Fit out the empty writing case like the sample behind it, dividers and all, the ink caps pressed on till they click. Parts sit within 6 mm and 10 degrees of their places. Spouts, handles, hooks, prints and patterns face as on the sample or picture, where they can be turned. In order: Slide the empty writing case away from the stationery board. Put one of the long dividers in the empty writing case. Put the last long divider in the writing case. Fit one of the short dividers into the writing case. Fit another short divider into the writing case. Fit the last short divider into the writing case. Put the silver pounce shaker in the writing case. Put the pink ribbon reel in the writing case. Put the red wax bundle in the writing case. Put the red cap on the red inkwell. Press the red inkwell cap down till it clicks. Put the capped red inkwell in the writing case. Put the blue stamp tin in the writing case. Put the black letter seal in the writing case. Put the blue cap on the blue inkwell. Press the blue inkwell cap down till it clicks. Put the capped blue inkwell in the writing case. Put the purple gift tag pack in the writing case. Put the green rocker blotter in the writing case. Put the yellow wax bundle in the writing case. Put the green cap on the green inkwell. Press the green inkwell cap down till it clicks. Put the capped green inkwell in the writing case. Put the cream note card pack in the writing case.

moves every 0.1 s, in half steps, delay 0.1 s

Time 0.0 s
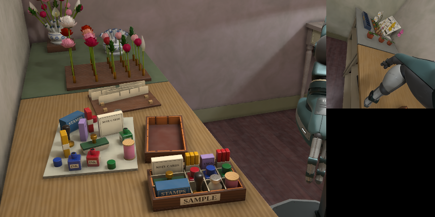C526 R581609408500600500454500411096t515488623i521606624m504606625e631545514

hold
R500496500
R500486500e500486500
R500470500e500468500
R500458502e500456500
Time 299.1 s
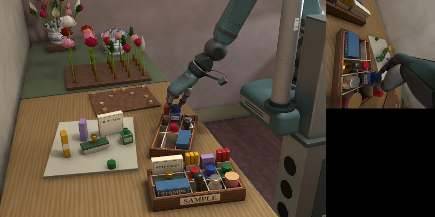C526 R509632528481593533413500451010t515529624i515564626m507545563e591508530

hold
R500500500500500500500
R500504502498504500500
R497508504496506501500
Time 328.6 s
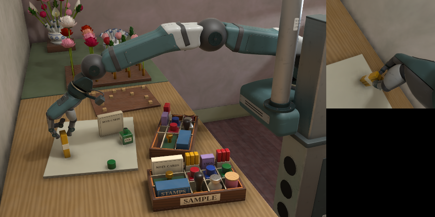C526 R422637494493599515408500461008t515531625i515565625m506543574e536568517

Rt500502499i500498499
Rt501506498i501495498m500500498
Rt501509497i502491497m500500497
Rt501510497i502490498
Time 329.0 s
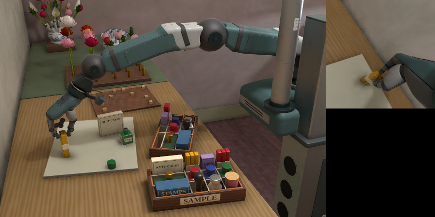C526 R422637494493599515408500461006t515533624i516564625m506544573e536568517

R500498500i501491498m500500497
Rm500500497
Rm500500497
Rm500500497
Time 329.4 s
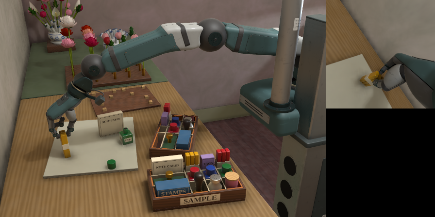C526 R422637494493599515408500461006t515533624i515563625m506544569e536568517

R500496500
R500478500m500500497
R502462500
R502468500m500500497
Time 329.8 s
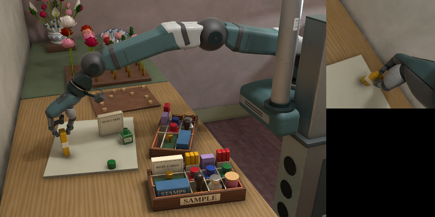C526 R422633494493599515408500461006t515533624i515563625m506544566e536566517

hold
hold
Rm500501498
hold
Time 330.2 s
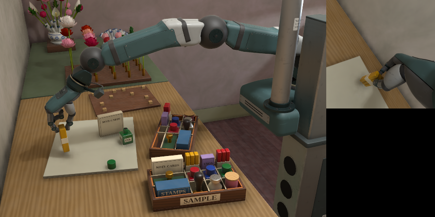C526 R422631494493599515408500461006t515533624i515563625m506544564e537566517

B495500500
B486500499
B475500497
B465500497
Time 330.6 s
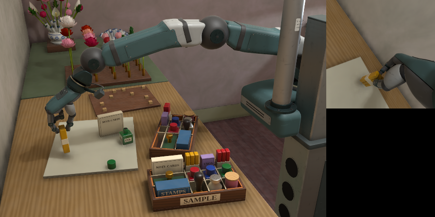C526 R423631490493599515408500462006t515533624i515563625m506545562e538566512

B456500497
B448500496
B442500494
B437500492
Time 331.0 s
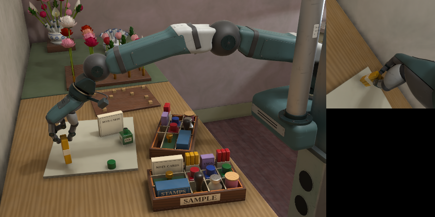C526 R429631472494599515407500463006t515533624i515563625m506545562e544566492

B434500492
B432500491
B431501491
B433501491
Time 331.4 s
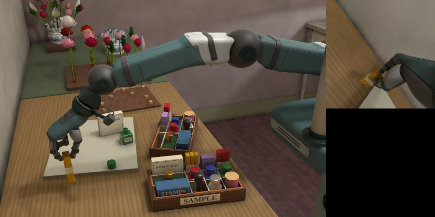C526 R436631449494599516406500465006t515533624i515563625m506545562e552566467

B436500493
B441500495
B447500493
B455500493
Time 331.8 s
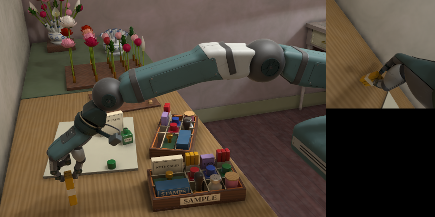C526 R442631428494599516406500467006t515533624i515563625m506545562e558566443

B464500495
B473500496
B483500498
B493500499
